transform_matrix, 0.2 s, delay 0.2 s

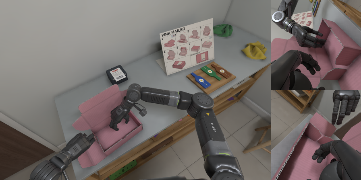R 527 -70 824, 0 3 -100, -4 100 3, 45, tips 15 17 124, 23 77 125, 6 77 125, -10 40 66, -22 39 59. L 516 123 875, 58 -8 -81, -10 98 -16, 36, tips 15 -22 125, 24 -72 125, 7 -72 125, -10 -40 65, -22 -39 58. Base. Camera 164 -11 1561, 56 -26 -78, -50 -86 -8
right matrix: -0.999 -0.042 0.001 0.527 -0.042 0.999 0.033 -0.070 -0.002 0.033 -0.999 0.824; gripper: 0.045; thumb: 0.015 0.017 0.124; index: 0.023 0.077 0.125; middle: 0.006 0.077 0.125; ring: -0.010 0.040 0.066; little: -0.022 0.039 0.059
left matrix: -0.810 -0.099 0.578 0.516 -0.175 0.982 -0.077 0.123 -0.560 -0.164 -0.812 0.875; gripper: 0.036; thumb: 0.015 -0.022 0.125; index: 0.024 -0.072 0.125; middle: 0.007 -0.072 0.125; ring: -0.010 -0.040 0.065; little: -0.022 -0.039 0.058
base: 0.000 0.000 0.000

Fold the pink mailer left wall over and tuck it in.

right matrix: -1.000 -0.022 -0.001 0.526 -0.022 1.000 -0.002 -0.071 0.001 -0.002 -1.000 0.781; gripper: 0.046; thumb: 0.015 0.016 0.125; little: -0.021 0.039 0.059
left matrix: -0.936 -0.076 0.343 0.507 -0.173 0.949 -0.263 0.166 -0.306 -0.306 -0.902 0.877; gripper: 0.029; thumb: 0.016 -0.029 0.123; index: 0.023 -0.070 0.125; middle: 0.006 -0.070 0.124; ring: -0.010 -0.041 0.065; little: -0.021 -0.040 0.059
